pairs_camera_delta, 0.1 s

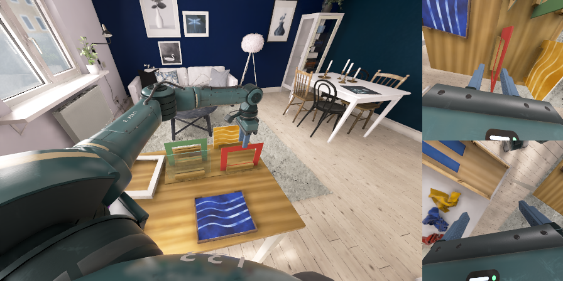R 503 195 93, 0 79 61, -82 -35 45, 110. L 139 6 614, 0 79 61, -19 -60 78, 36. Base. Head 35 38. Camera 577, 0 -79 -61

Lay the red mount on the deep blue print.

R: position x=+0 y=+0 z=+0 | L: position x=+9 y=-13 z=+15 rotation rx=+0.4 ry=+0.0 rz=-0.1 | base forward=+0 left=+0 turn_left=+0.0
